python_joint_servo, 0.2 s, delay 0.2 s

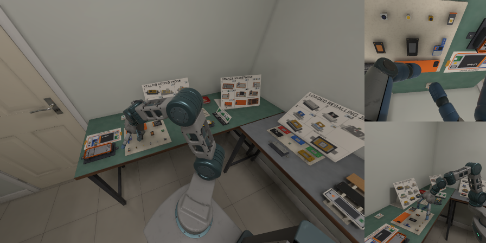R joints 63 -90 18 104 15 29 -15, 608 3 982, 50 0 -86, 74 52 43, 25, tips 0 -22 158, 124 0 138, 0 22 157, -124 0 138. Torso joints 578. Base. Camera 2 110 1556, 56 -47 -68, -64 -77 0
arm.servo_j([1.106, -1.568, 0.316, 1.818, 0.255, 0.511, -0.265])
arm.gripper.move(0.025)
arm.move_thumb(0.000, -0.022, 0.158)
arm.move_index(0.124, 0.000, 0.138)
arm.move_middle(0.000, 0.022, 0.157)
arm.move_ring(-0.124, 0.000, 0.138)
torso.move(0.578)
base.move(0.000, 0.000, 0.000)

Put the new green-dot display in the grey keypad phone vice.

arm.servo_j([1.105, -1.566, 0.318, 1.816, 0.254, 0.513, -0.265])
arm.gripper.move(0.024)
arm.move_middle(0.000, 0.022, 0.158)
base.move(0.094, -0.001, -0.018)
